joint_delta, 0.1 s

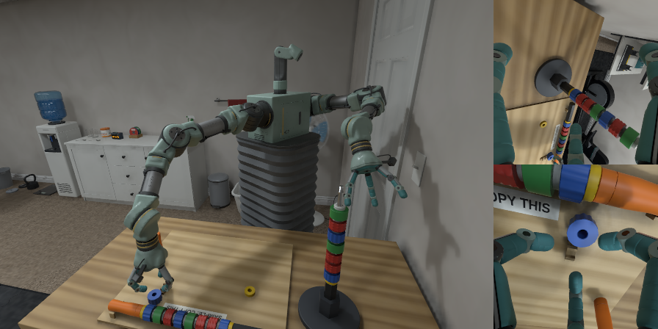R joints 55 89 -104 55 -72 60 -81, 200 -756 62, 0 0 -100, -95 -32 0, 55, tips 0 -35 136, 31 18 137, -31 18 137. L joints 101 -8 -108 76 87 -59 -73, 583 -202 296, 52 -36 -78, 84 2 55, 142, tips 0 82 147, 71 -41 147, -71 -41 147. Torso joints 508. Base. Camera 841 -910 671, -72 60 -35, 65 76 -4

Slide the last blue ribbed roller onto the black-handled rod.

R493497494488520495483501t500500501i500500500m500500500 L500500500500500500500500m500500500 B500500500
